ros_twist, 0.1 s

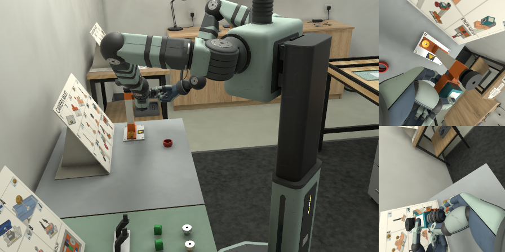R 532 21 184, 70 71 4, 46 -41 -79, 21, tips 13 16 105, 13 62 106, 6 37 62, -8 34 55. L 567 60 181, 65 -76 1, -3 -2 100, 33, tips 12 -14 104, 20 -59 106, 4 -60 105, -8 -37 47. Base. Camera -514 1085 710, 57 -71 -42, -79 -62 -3

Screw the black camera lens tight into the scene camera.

right_twist: {linear: {x: 0.001, y: -0.009, z: -0.002}, angular: {x: -0.15, y: -0.15, z: -0.01}}
right_gripper: {position: 0.021}
right_thumb: {thumb_x: 0.000, thumb_y: 0.000, thumb_z: 0.000}
right_index: {index_x: 0.000, index_y: 0.000, index_z: 0.000}
right_middle: {middle_x: 0.000, middle_y: 0.000, middle_z: 0.000}
right_ring: {ring_x: 0.000, ring_y: 0.000, ring_z: 0.000}
left_twist: {linear: {x: 0.003, y: -0.005, z: -0.002}, angular: {x: 0.00, y: 0.00, z: 0.00}}
left_gripper: {position: 0.018}
left_thumb: {thumb_x: 0.000, thumb_y: 0.000, thumb_z: 0.000}
left_index: {index_x: 0.000, index_y: 0.000, index_z: 0.000}
left_middle: {middle_x: 0.000, middle_y: 0.000, middle_z: 0.000}
left_ring: {ring_x: 0.000, ring_y: 0.000, ring_z: 0.000}
cmd_vel: {linear: {x: 0.000, y: 0.000}, angular: {z: 0.00}}
